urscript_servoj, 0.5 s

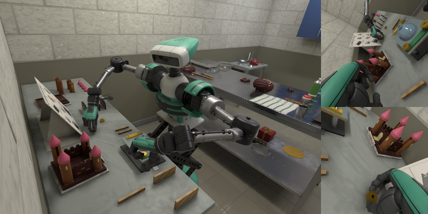R joints 120 63 -122 111 101 -37 -13, 503 -175 20, 0 0 -100, 60 80 0, 22, tips 15 27 124, 24 63 125, 6 64 126, -10 40 61, -21 40 55. L joints 101 82 -78 88 133 -74 -87, 519 366 187, 39 -13 -91, -4 99 -16, 16, tips 17 -26 107, 17 -69 108, 6 -44 74, -10 -40 66, -21 -39 60. Torso joints 206. Base. Camera 770 787 658, -55 -70 -45, -80 59 7
servoj([2.0867, 1.0956, -2.1363, 1.9373, 1.7713, -0.6454, -0.2269]) # right
rq_move(196) # right
set_thumb([0.015, 0.027, 0.124]) # right
set_index([0.024, 0.063, 0.125]) # right
set_middle([0.006, 0.064, 0.126]) # right
set_ring([-0.010, 0.040, 0.061]) # right
set_little([-0.021, 0.040, 0.055]) # right
servoj([1.7695, 1.4231, -1.3683, 1.5443, 2.3138, -1.2981, -1.5267]) # left
rq_move(214) # left
set_thumb([0.017, -0.026, 0.107]) # left
set_index([0.017, -0.069, 0.108]) # left
set_middle([0.006, -0.044, 0.074]) # left
set_ring([-0.010, -0.040, 0.066]) # left
set_little([-0.021, -0.039, 0.060]) # left
set_torso([0.206])
set_base([0.000, 0.000, 0.0000])

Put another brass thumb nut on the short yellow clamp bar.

servoj([2.1244, 1.1044, -2.1001, 1.9587, 1.7853, -0.7089, -0.2420]) # right
rq_move(236) # right
set_thumb([0.016, 0.043, 0.120]) # right
set_index([0.023, 0.056, 0.123]) # right
set_middle([0.006, 0.056, 0.123]) # right
set_ring([-0.010, 0.040, 0.057]) # right
set_little([-0.021, 0.041, 0.051]) # right
servoj([1.7693, 1.4244, -1.3683, 1.5450, 2.3143, -1.2979, -1.5276]) # left
set_thumb([0.017, -0.025, 0.107]) # left
set_little([-0.021, -0.039, 0.059]) # left
set_base([0.000, 0.000, -0.0002])
